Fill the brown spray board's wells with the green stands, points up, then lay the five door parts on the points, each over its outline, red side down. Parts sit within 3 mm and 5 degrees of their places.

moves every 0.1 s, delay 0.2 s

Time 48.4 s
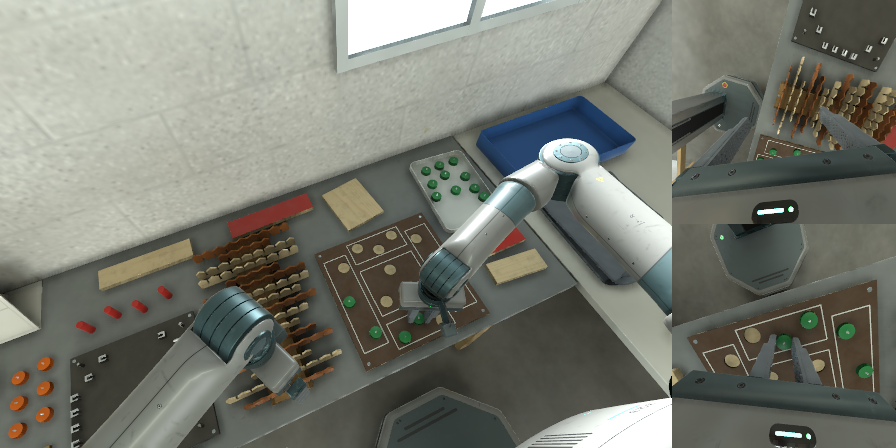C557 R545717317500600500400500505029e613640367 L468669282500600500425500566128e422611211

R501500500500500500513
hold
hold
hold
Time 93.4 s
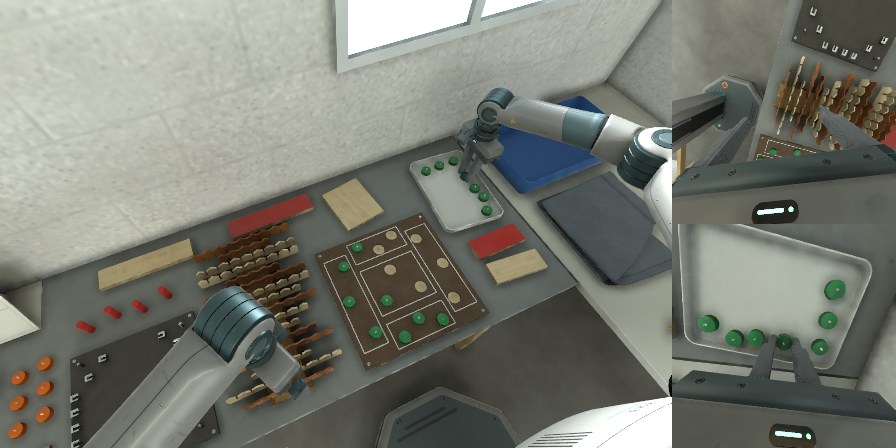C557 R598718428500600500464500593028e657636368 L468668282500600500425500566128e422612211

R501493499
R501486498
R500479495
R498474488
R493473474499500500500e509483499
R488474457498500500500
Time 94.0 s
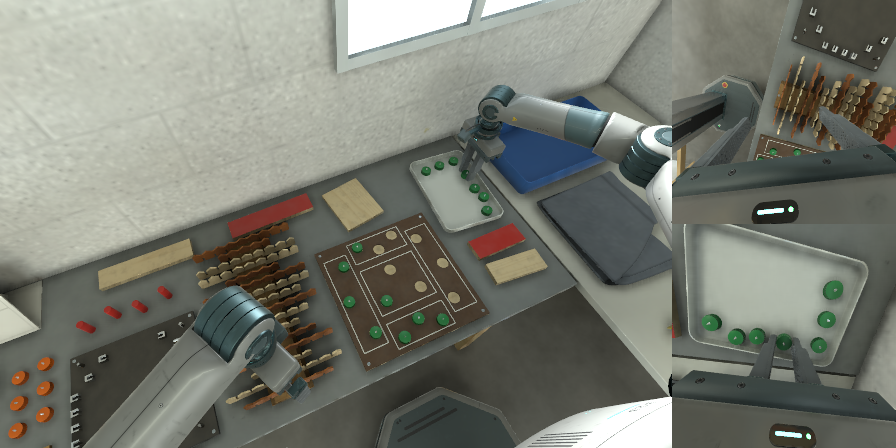C557 R598715428500600500464500593028e658634368 L468668282500600500425500566128e422612211

R484481442497500499500
R481489432
R479495427497500499500
R479499425
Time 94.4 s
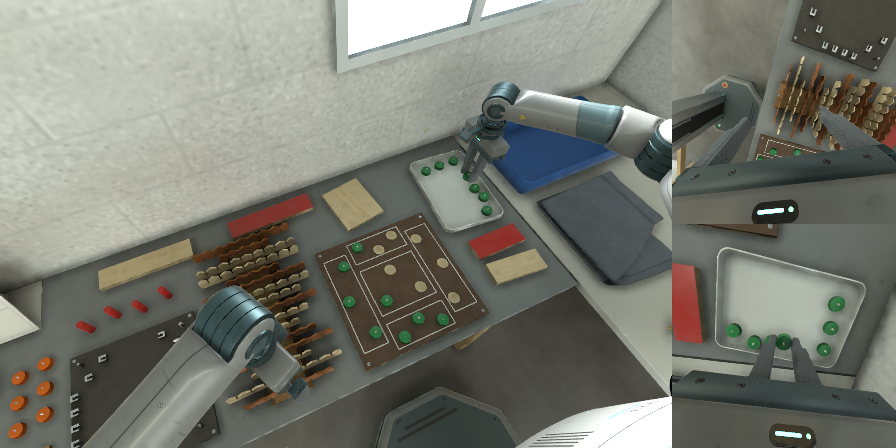C557 R595707418500600500464500593028e663629368 L468668282500600500425500566128e422612211

R479499424497500499500
R479500424497500499500
R479500424497500500500
R478500424497500500500e489500503
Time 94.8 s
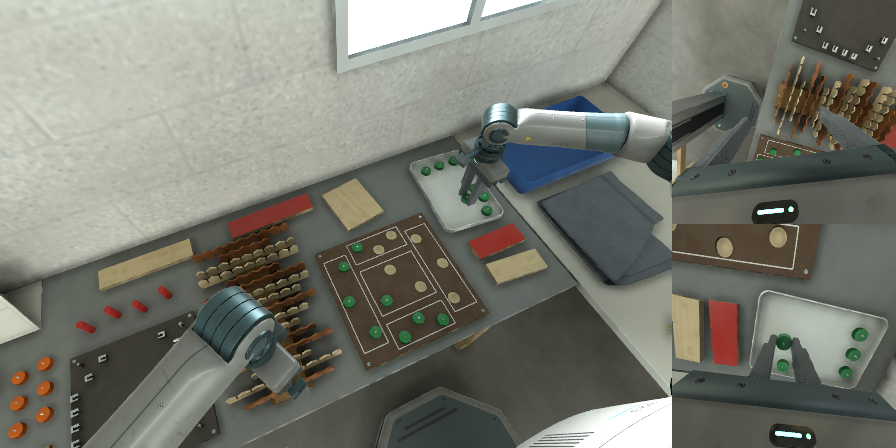C557 R589706396502600498464502593028e667628367 L468668282500600500425500566128e422612211

R478500424496500500500
R478499424
R479500424497500499500
R479500424497500499500
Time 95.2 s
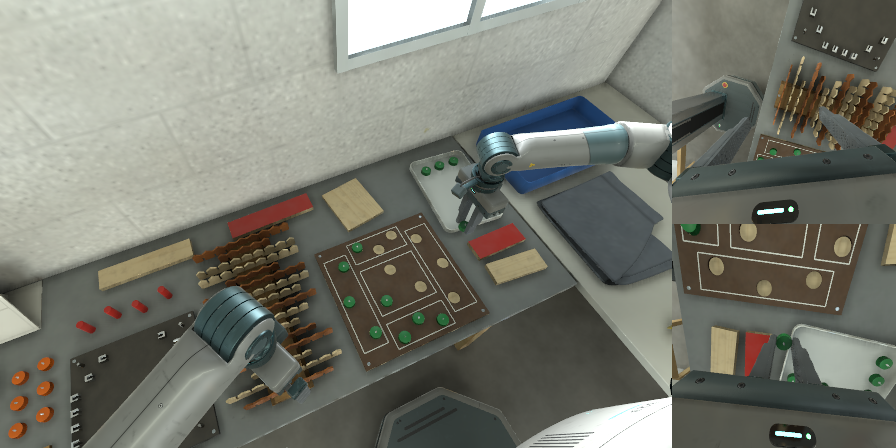C557 R582706373502600496464505593028e665629367 L468668282500600500425500566128e422612211

R479501424497500499500
R480503426
R482511436497500500500
R486518449e467515502
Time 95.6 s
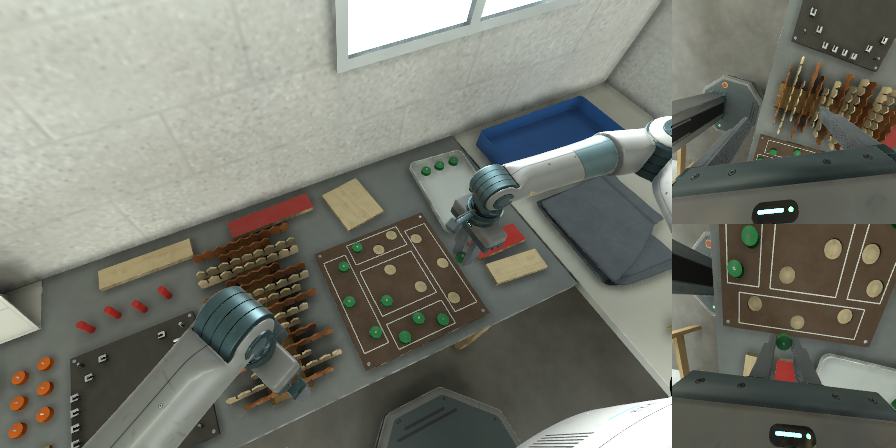C557 R575706350503600493464507593028e656630369 L468668282500600500425500566128e422612211

R492521467
R496520481498500500500
R499515492
R501511496
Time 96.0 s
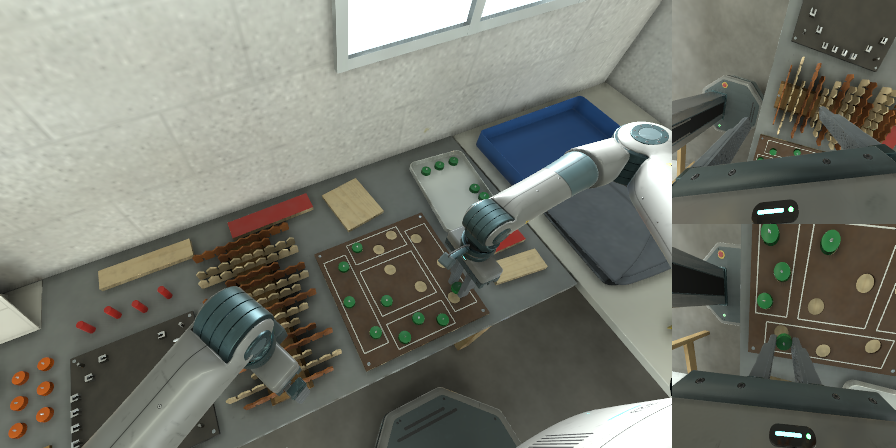C557 R570711332504600491464510593028e646634370 L468668282500600500425500566128e422611211

hold
hold
R501500500
hold
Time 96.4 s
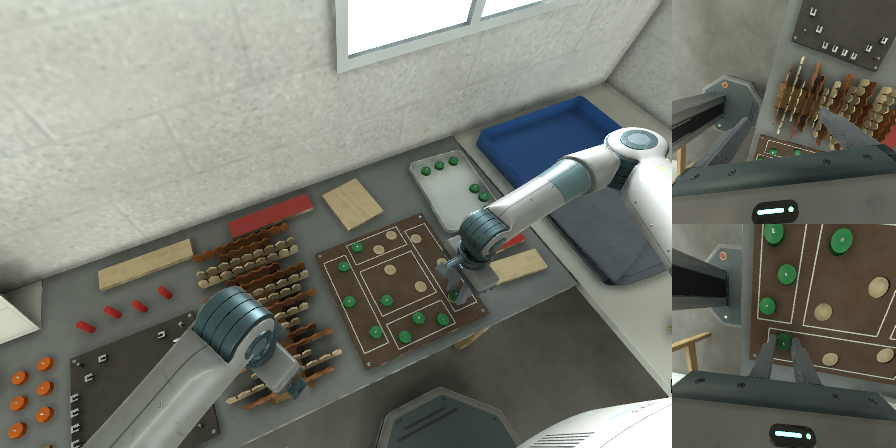C557 R570715330504599490464511593028e645637370 L468668282500600500425500566128e422611211

hold
R501500500
R500501500
R500503500
R500504500501500500500
R501503500503500501500
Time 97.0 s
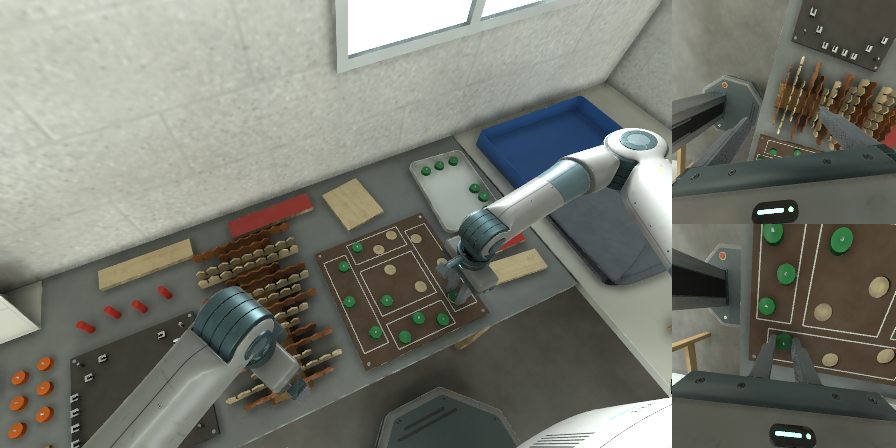C557 R570715330504599490464511593028e645637370 L468668282500600500425500566128e422611211

R501503500505500502500
R501502500508500503500
R501503499509500503500
hold
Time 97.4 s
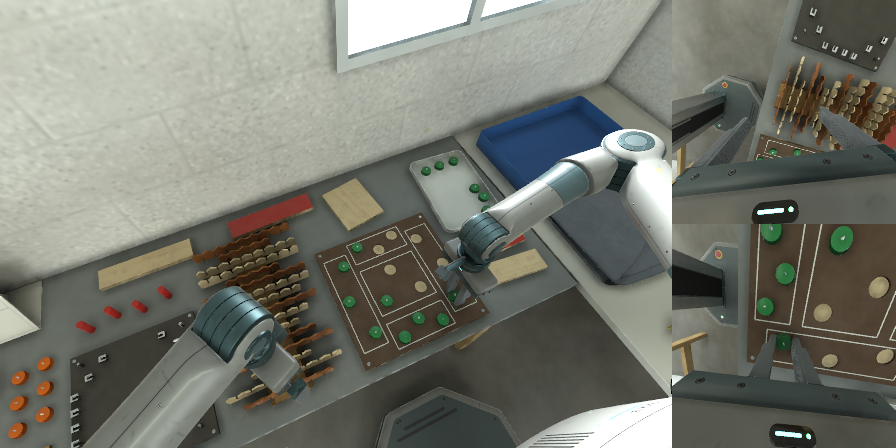C557 R570717330503600493464507593028e644638370 L468668282500600500425500566128e422611211

hold
R501500500501500501500
hold
hold
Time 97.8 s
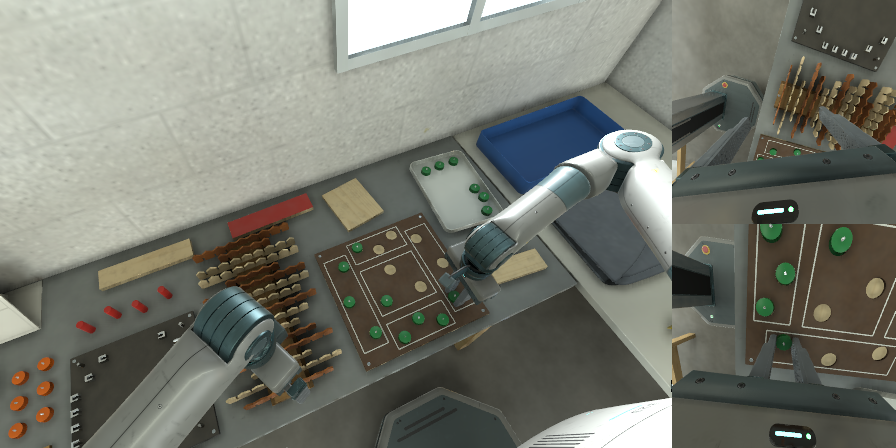C557 R570717330501600500464500593028e643638370 L468668282500600500425500566128e422611211

hold
R502500500500500500514
hold
hold
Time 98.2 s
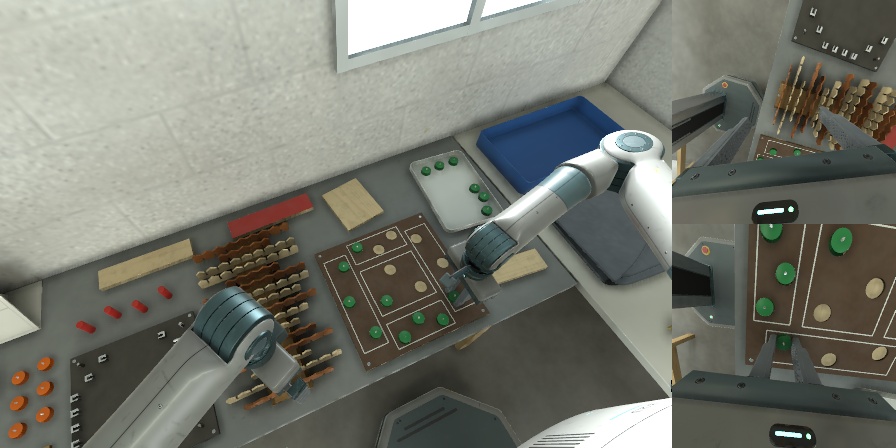C557 R570717330500600500464500593028e644638370 L468668282500600500425500566128e422611211

hold
R501498499
R501494499
R501489500
R501482506
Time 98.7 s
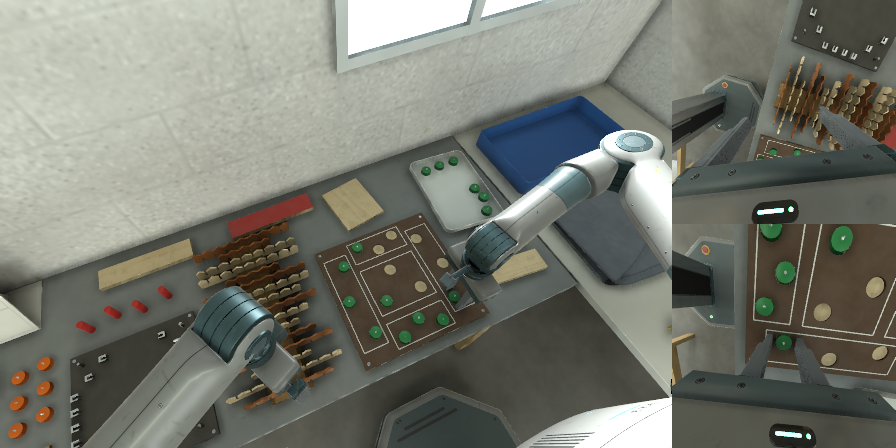C557 R570717331500600500464500593042e644638370 L468668282500600500425500566128e422611211

R501477515500500500497
R501476533500499500500
R501480549
R501486563500498500500e522484499
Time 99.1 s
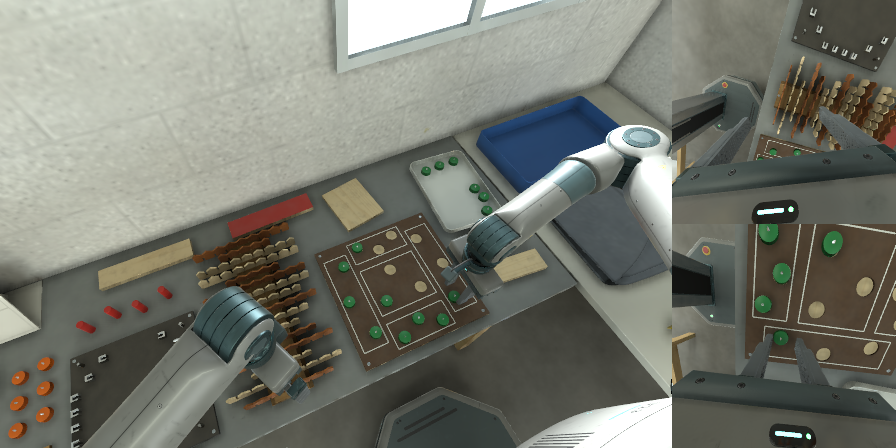C557 R570712333500600500464500593039e645635370 L468668282500600500425500566128e422611211

R502492570e519489498
R502496573501498500500e514492499
R501498575501498500500e509496499
R501499575501498501500e503497500
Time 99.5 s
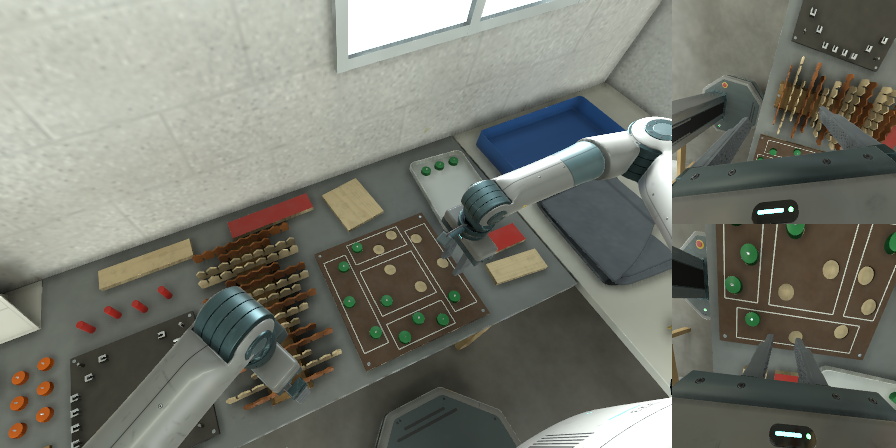C557 R569708352500600499462501592039e651630370 L468668282500600500425500566128e422612211

R501498575501498501500 Le500498502
R502499575501498501500e493501501
R502499575501498500500e490503501
R502500574501498500500e483505502
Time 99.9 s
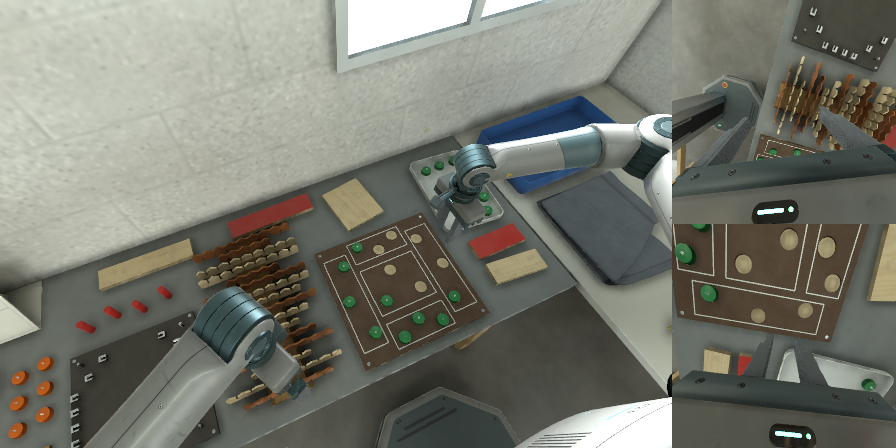C557 R569708375500600499460501592039e653629369 L468669282500600500425500566128e422612211

R501500574501498500500e478505502
R501499574501498500500e473503502
R501500575501498500500e465504502
R501500574501498500500
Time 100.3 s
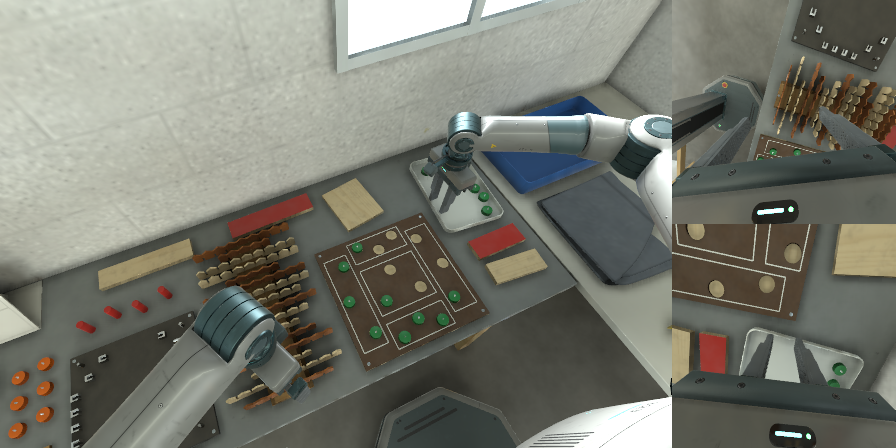C557 R569708398500600499458501591039e649629370 L468668282500600500425500566128e422611211

R501500573502498500500
R501503567502498500500
R501507558502498500500
R500511540
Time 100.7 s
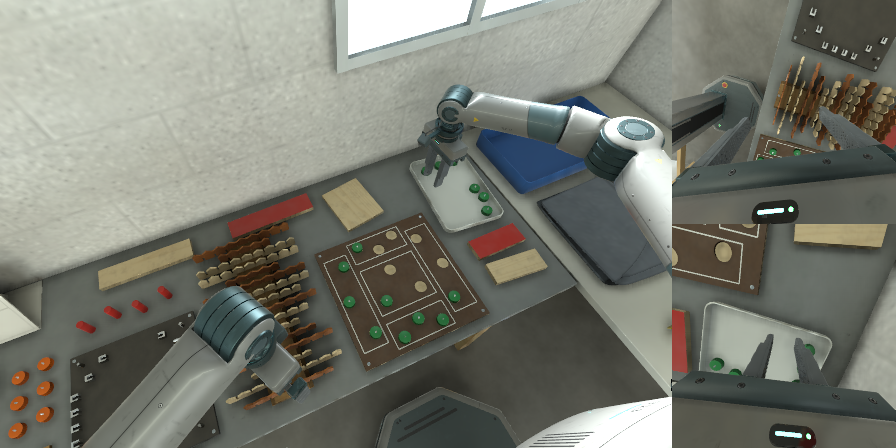C557 R569708421500600499456501590039e638630370 L468668282500600500425500566128e422611211

R500513523
R501510509
R501506503
hold
